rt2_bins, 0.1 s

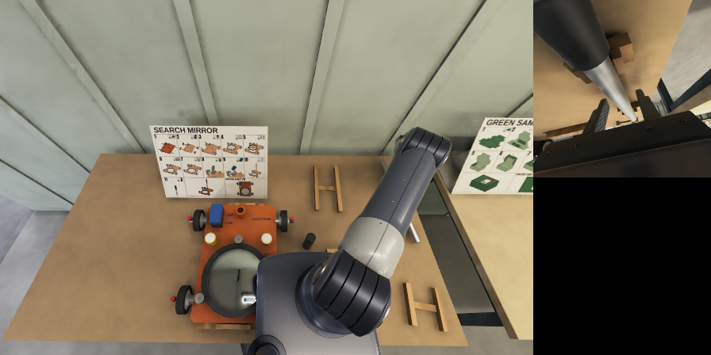R 420 -380 28, -64 -5 -77, 7 -100 0, 50. Base. Head 0 57. Camera 11 152 828, 54 0 -84, 0 -100 0

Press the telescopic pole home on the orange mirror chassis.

0 128 128 128 128 128 128 232 128 128 128 128 128
